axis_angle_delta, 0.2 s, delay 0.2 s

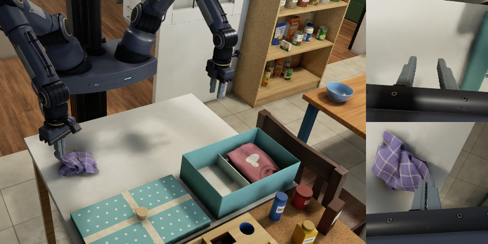R 497 -330 103, 0 0 -100, 45 -89 0, 2. L 509 277 194, 0 0 -100, 100 3 0, 35. Base. Camera 1465 -562 945, -66 48 -58, 53 84 10

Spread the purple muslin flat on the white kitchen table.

right position: -0.6 1.5 4.3; rotation: 0.00 0.00 -1.00 17.7; gripper: 0.3
left position: 0.0 0.0 0.0; rotation: -0.28 0.96 0.04 0.1
